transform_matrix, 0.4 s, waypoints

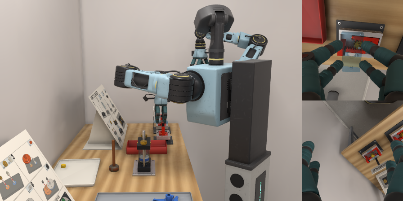R 331 -341 342, 0 0 -100, 0 100 0, 112, tips 19 -66 131, 19 66 131, -19 66 131, -19 -66 131. L 389 -58 119, -1 2 -100, 70 -72 -3, 26, tips 18 20 130, 19 -22 131, -19 -24 131, -19 19 130. Base. Camera -569 1173 522, 63 -76 -19, -77 -64 -1
right matrix: -1.000 0.000 -0.002 0.331 0.000 1.000 0.000 -0.341 0.002 0.000 -1.000 0.342; gripper: 0.112; thumb: 0.019 -0.066 0.131; index: 0.019 0.066 0.131; middle: -0.019 0.066 0.131; ring: -0.019 -0.066 0.131
left matrix: 0.718 0.696 -0.011 0.389 0.696 -0.718 0.024 -0.058 0.009 -0.025 -1.000 0.119; gripper: 0.026; thumb: 0.018 0.020 0.130; index: 0.019 -0.022 0.131; middle: -0.019 -0.024 0.131; ring: -0.019 0.019 0.130
base: 0.000 0.000 0.000

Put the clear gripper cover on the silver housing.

right matrix: -1.000 0.000 -0.001 0.331 0.000 1.000 0.001 -0.341 0.001 0.001 -1.000 0.343
left matrix: 0.759 0.652 -0.002 0.390 0.651 -0.759 0.014 -0.081 0.008 -0.012 -1.000 0.081; gripper: 0.012; thumb: 0.018 0.011 0.127; index: 0.019 -0.003 0.124; middle: -0.019 -0.008 0.126; ring: -0.019 0.004 0.124
